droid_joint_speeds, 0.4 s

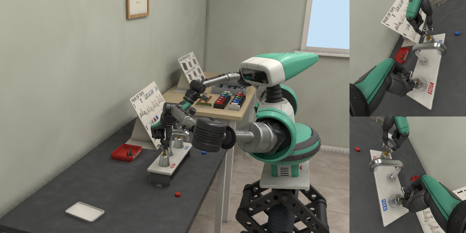R joints 125 56 -110 117 93 -50 17, 491 -104 166, 0 0 -100, 71 70 0, 8, tips 15 30 124, 16 61 125, 7 45 63, -10 42 56, -22 42 51. L joints 125 57 -111 117 94 -49 16, 490 107 167, 0 0 -100, -71 71 0, 8, tips 15 -30 124, 15 -61 126, 7 -45 63, -10 -43 56, -22 -42 51. Torso joints 215. Base. Camera -2 1510 812, 29 -90 -33, -95 -31 2

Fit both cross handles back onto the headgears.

[0.00, 0.00, 0.00, 0.00, -0.01, 0.00, 0.00, 1.00, 0.000, 0.000, 0.000, 0.000, 0.000, 0.000, 0.000, 0.000, 0.000, 0.000, 0.000, 0.000, 0.000, 0.000, 0.000, 0.00, 0.00, 0.00, 0.00, 0.00, 0.00, 0.00, 1.00, 0.000, 0.000, 0.000, 0.000, 0.000, 0.000, 0.000, 0.000, 0.000, 0.000, 0.000, 0.000, 0.000, 0.000, 0.000, 0.000, 0.000, 0.000, 0.000]
